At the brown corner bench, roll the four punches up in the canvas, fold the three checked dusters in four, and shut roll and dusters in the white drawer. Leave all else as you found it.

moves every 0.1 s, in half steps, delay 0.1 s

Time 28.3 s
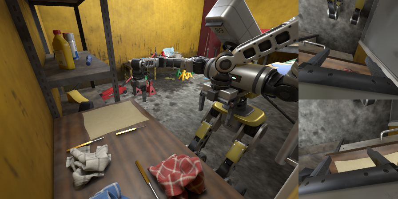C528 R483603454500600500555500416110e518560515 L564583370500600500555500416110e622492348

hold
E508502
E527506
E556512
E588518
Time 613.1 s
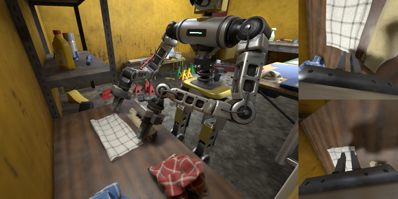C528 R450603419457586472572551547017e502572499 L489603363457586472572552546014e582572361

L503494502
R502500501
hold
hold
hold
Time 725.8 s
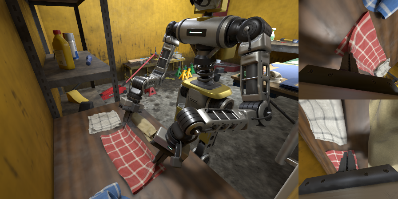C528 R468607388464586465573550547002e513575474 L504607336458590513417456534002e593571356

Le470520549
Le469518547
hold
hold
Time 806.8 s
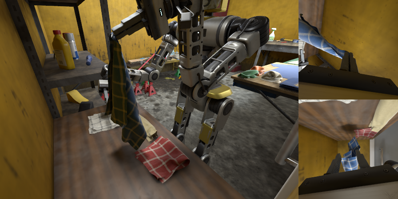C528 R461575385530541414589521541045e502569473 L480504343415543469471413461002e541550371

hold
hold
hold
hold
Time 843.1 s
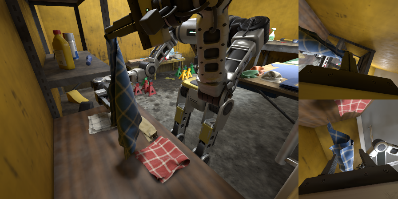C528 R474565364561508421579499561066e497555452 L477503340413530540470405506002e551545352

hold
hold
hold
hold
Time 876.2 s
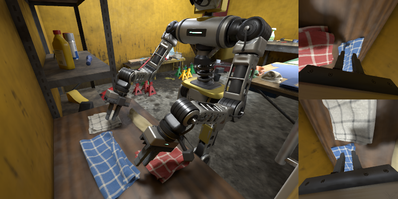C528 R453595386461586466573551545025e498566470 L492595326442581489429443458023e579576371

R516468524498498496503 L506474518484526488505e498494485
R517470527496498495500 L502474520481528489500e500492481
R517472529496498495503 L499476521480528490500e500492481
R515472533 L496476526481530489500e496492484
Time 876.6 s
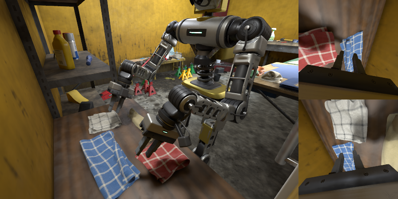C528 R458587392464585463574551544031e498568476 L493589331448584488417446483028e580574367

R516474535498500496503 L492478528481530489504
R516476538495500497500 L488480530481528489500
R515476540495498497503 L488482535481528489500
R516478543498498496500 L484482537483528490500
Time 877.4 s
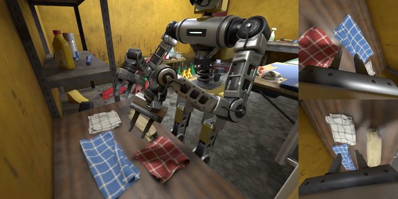C528 R464577410468585458575550543041e499570490 L487582346456589484413463532037e573569362

R510496530 L484496526491516495500
R505498515 L492498514495508497500
R501498503501500498500
R500500500
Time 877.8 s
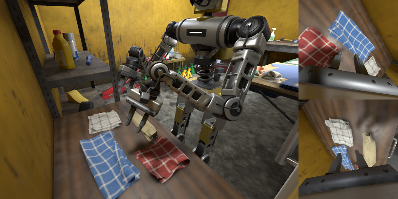C528 R466576415469585457575550543041e500571496 L484581350458589483415468543037e570568361

hold
Re508506495
Re524516480
Re541524467
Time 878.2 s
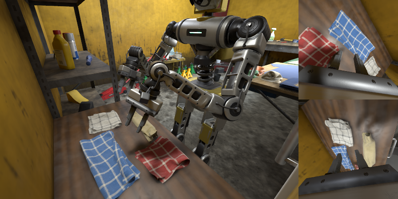C528 R466576415470585457576549543041e502572494 L484581350458589483415468542037e569568361

Re548524459
Re548522457
R498500499e549518455
Re544514459
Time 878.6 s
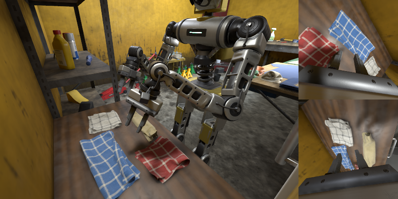C528 R466576415470585457576549543041e510576487 L484581350458589483415468542037e570568361

R500500500
hold
hold
hold
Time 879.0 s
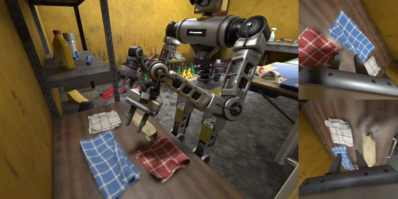C528 R466576415470585457576549543041e515578482 L484581350458589483415468542037e570567361

hold
B506500500
B520500500
B536500500
B546500500
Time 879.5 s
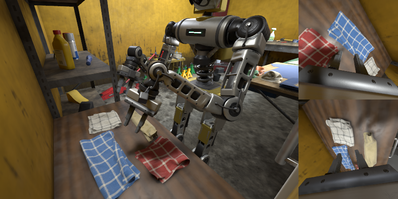C528 R462576412469585457575549543041e509578477 L480580348458589483415468542037e563568357

B548500499
L500500500 B542500499
B529500500
B512500500
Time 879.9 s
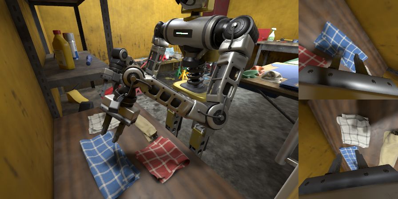C528 R444577402470585457576549543041e493578468 L462581337458589483415468542037e547567348

hold
hold
hold
hold
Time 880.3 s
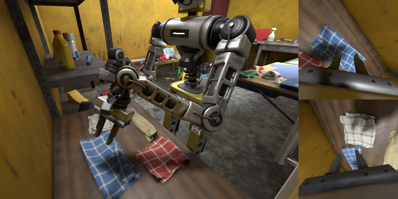C528 R444576402470585457576549543041e493578468 L461580337458589483415468543037e547567348

hold
hold
L487506511497506498503
L470514519493514496504
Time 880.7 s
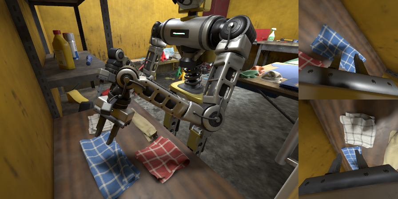C528 R444576402470585457576549543041e493578468 L461581337458589483415468542037e547567348

L453522530488522493500
L444528538485526491500
L442530542483528490500
L444530541484530488503
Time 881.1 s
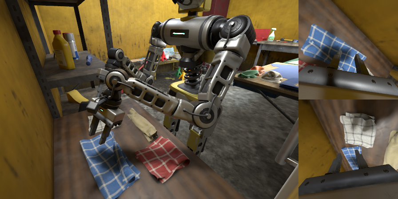C528 R443576401470585457576549543041e493578468 L450586344461590481422479559041e537563350

L447532540486528489500
L447532540488524493500
L448534543491518492500
L450536544492512490500
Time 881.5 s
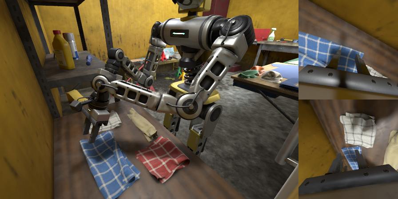C528 R443576401470585457576549543041e493578468 L440592352464591479433490574044e529559354

L454536540493508493500
L460536534493508493500
L470536522494506494500
L480532509498504496500
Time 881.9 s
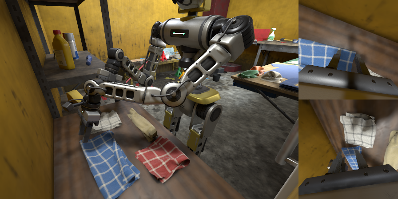C528 R443576401470585457576549543041e493578468 L430601360468592476439500579044e519553363

L490526501
L494518499
L497508501
hold
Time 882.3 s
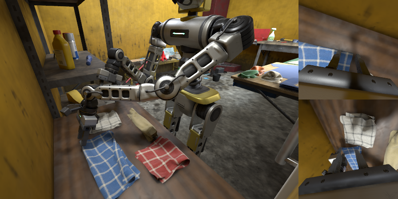C528 R443576401470585457576549543041e493578468 L427606361470592476441502580044e515550367

hold
hold
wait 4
L500506500
L500512500
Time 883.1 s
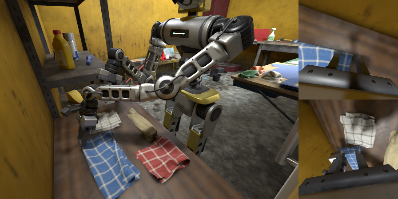C528 R443576401470585457576549543041e493578468 L427607362469592476441501580044e515550367

L502514501500502500500
L500512500
hold
L500502500
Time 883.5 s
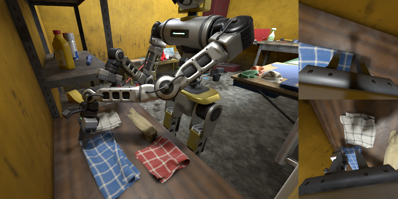C528 R443576401470585457576549543041e493578468 L427609362469592476441502581044e515550368

hold
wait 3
L500504500
L498506499
L497506501
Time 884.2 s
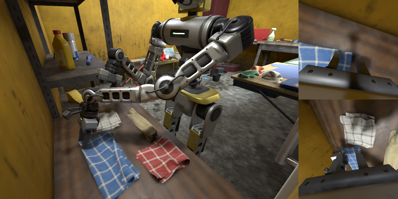C528 R443576401470585457576549543041e493578468 L427610361469592476441502581044e515550368

L497504501
L498504499
L498506499
L498506499500500500500
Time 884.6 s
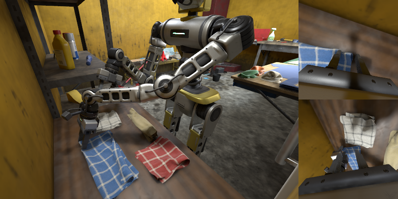C528 R443576402470585457576549543041e493578468 L427610361469592476441502581044e515549369

L500506500500500500495
L500506500
L500506500500500500495
L499506502
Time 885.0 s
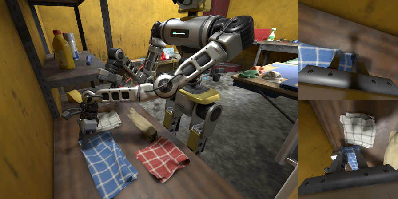C528 R444576402470585457576549543041e493578468 L426610361469592475441502581034e514549369

L499508502500500500495
L499508502
L499506502503500499495
hold
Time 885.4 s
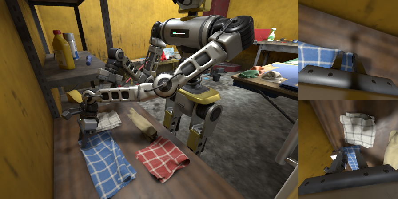C528 R444576402470585457576549543041e493578468 L426610362469592475441502581026e514548369

L499508502500500500497
hold
L502508501502500501497
L502508501
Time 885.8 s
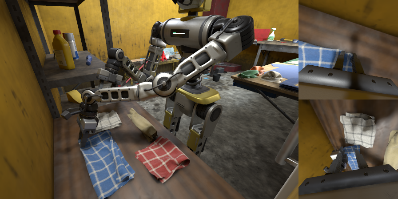C528 R444576402470585457576549543041e493578468 L426610362469592475441503581023e513548370

L502508501501500498497
hold
L499510502501500498497
hold
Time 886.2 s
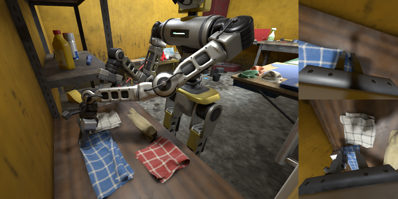C528 R443576402470585457576549543041e493578468 L426610362469592475441502581018e514548370

L501508503502500501495
hold
L502508501501500498496
L501510503
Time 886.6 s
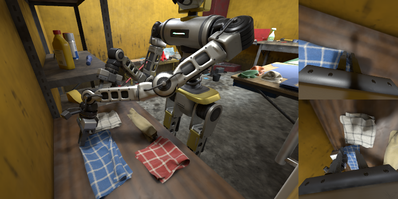C528 R443576402470585457576549543041e493578468 L425610362469592475442502581012e513548370

hold
L501508503
hold
hold
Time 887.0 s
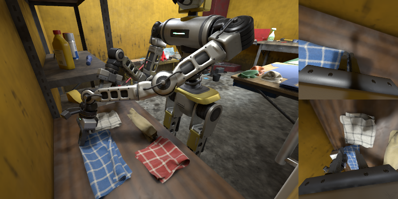C528 R444576401470585457576549543041e493578468 L425610363469592475442503581008e513547371

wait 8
L502510501
hold
L502508501
hold
hold
hold
hold
hold
hold
hold
L502510501
hold
L502508501
hold
hold
hold
hold
hold
hold
L502510501
hold
hold
L502508501
hold
hold
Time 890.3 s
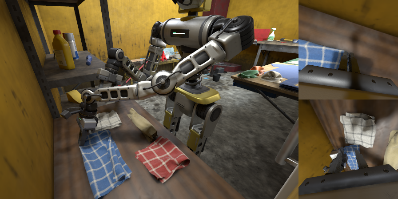C528 R444576402470585457576549543041e493578468 L425610363469592475442502581008e513547371

hold
hold
hold
hold
L503510499
hold
hold
L502508501
hold
hold
L503510499
hold
L502508501
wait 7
L503508499503498499500
L503506499
L502504501
L504500500
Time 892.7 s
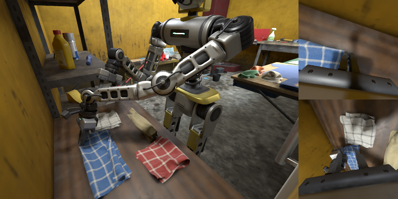C528 R443576402470585457576549543041e493578468 L425610363469592476441502581007e513547371

L504496500
L503492499502498501495
L503488499
L505484499
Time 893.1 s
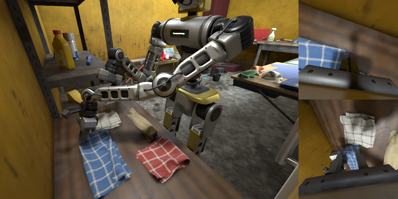C528 R443576402470585457576549543041e493578468 L426609363469592476440501580003e514548370

L507482500
L505482499
L503486499
hold
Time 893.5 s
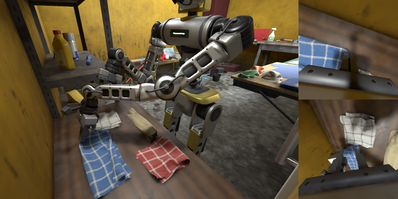C528 R443576401470585457576549543041e493578468 L427605363469592476440501580003e515550367

hold
hold
hold
L504490498
L506478494497500501500
